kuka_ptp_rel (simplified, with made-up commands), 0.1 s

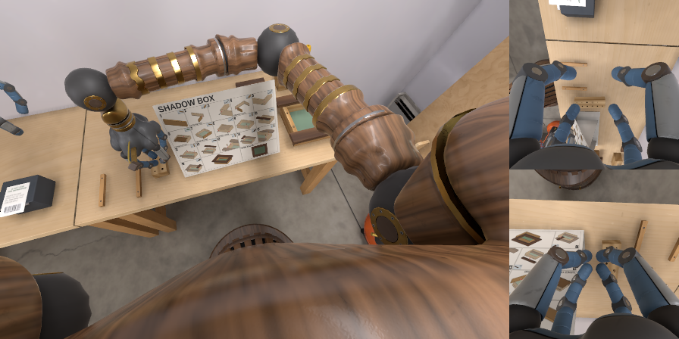R joints -1 82 -88 102 83 -94 55, 478 221 174, -1 -1 -100, 68 74 -1, 17, tips 0 -18 179, 18 0 179, 1 18 179, -18 0 179. L joints 80 96 -82 101 98 -97 -110, 595 562 324, 0 0 -100, 67 75 0, 86, tips 0 53 179, 53 0 178, 0 -53 179, -53 0 179. Torso joints 322. Base. Camera 95 -11 744, 41 -11 -91, -26 -97 0

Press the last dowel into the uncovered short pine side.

R: PTP_REL {A1 -2.04, A2 -0.24, A3 0.27, A4 -4.60, A5 -0.06, A6 0.42, A7 -2.95}
R: GRIP(16.4)
L: GRIP(86.7)
